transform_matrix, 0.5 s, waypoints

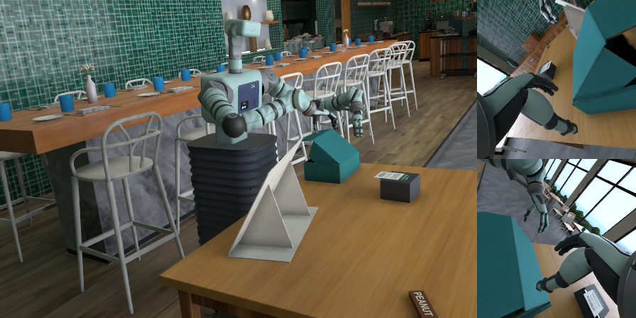R 500 -57 219, 5 28 -96, 70 68 23, 65, tips 12 1 105, 18 78 105, 4 78 105. L 559 161 145, 7 -15 -99, -49 86 -17, 70, tips 13 2 104, 18 -81 105, 4 -80 105. Base. Camera 1262 -1847 642, -54 80 -26, 84 54 -10
right matrix: -0.715 0.698 0.047 0.500 0.680 0.678 0.279 -0.057 0.163 0.231 -0.959 0.219; gripper: 0.065; thumb: 0.012 0.001 0.105; index: 0.018 0.078 0.105; middle: 0.004 0.078 0.105
left matrix: -0.871 -0.487 0.066 0.559 -0.491 0.858 -0.154 0.161 0.018 -0.167 -0.986 0.145; gripper: 0.070; thumb: 0.013 0.002 0.104; index: 0.018 -0.081 0.105; middle: 0.004 -0.080 0.105
base: 0.000 0.000 0.000

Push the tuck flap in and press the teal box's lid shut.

right matrix: -0.414 0.909 0.052 0.481 0.876 0.381 0.297 -0.027 0.250 0.168 -0.954 0.229
left matrix: -0.826 -0.558 0.078 0.577 -0.564 0.818 -0.116 0.164 0.000 -0.140 -0.990 0.116; middle: 0.004 -0.081 0.105
